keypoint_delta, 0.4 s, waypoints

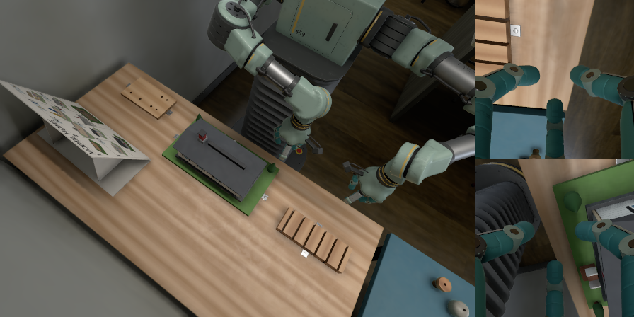R 241 701 394, 0 100 0, -99 0 -15, 45, tips 0 -31 146, 27 16 147, -26 15 147. L 441 680 229, 0 100 0, -6 0 100, 35, tips 0 26 146, 22 -13 146, -22 -13 146. Base. Camera 859, 10 89 44, 99 -11 0

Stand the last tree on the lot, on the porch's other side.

done
